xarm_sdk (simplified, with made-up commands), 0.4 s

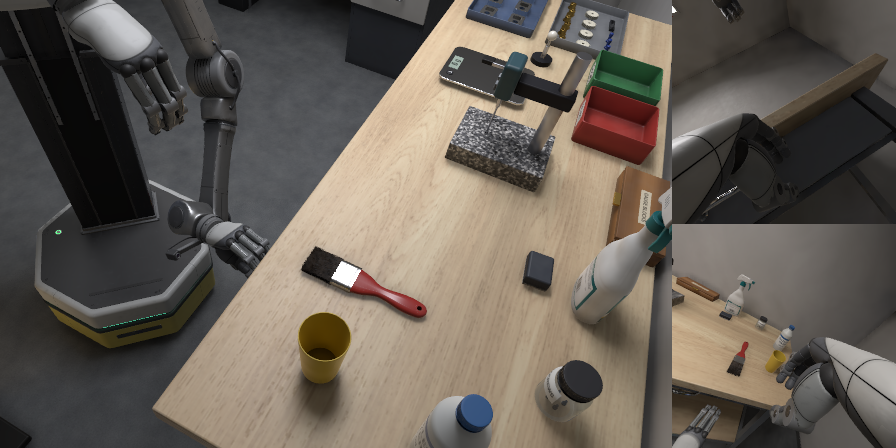R 553 231 1179, 12 13 -98, 86 48 17, 32, tips 15 27 134, 25 75 135, 6 75 135, -11 75 131. L 587 346 775, 77 51 -38, -32 -21 -92, 38, tips 14 -24 134, 25 -78 135, 7 -78 135, -12 -79 131. Camera 1122 248 1618, -57 27 -78, 32 94 9
right.set_servo_cartesian([552.5, 230.6, 1179.5, 170.3, -3.3, 119.7])
right.set_gripper_position(262)
right.move_thumb(14.6, 26.6, 133.9)
right.move_index(25.1, 74.7, 135.3)
right.move_middle(6.1, 74.7, 135.2)
right.move_ring(-11.1, 75.0, 131.4)
left.set_servo_cartesian([587.0, 345.6, 775.2, -112.4, -0.1, -56.8])
left.set_gripper_position(309)
left.move_thumb(14.2, -23.8, 133.9)
left.move_index(24.9, -77.9, 135.3)
left.move_middle(6.6, -77.5, 135.4)
left.move_ring(-11.6, -78.6, 131.2)

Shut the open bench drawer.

right.set_servo_cartesian([552.8, 230.9, 1179.2, 170.3, -3.3, 119.7])
right.move_thumb(14.3, 26.7, 133.8)
right.move_middle(6.1, 74.6, 135.0)
right.move_ring(-11.0, 75.2, 131.5)
left.set_servo_cartesian([561.0, 319.6, 774.9, -112.2, -0.1, -56.8])
left.set_gripper_position(327)
left.move_thumb(14.3, -23.2, 133.9)
left.move_index(24.9, -78.8, 135.2)
left.move_middle(6.7, -78.3, 135.5)
left.move_ring(-11.7, -79.3, 130.9)
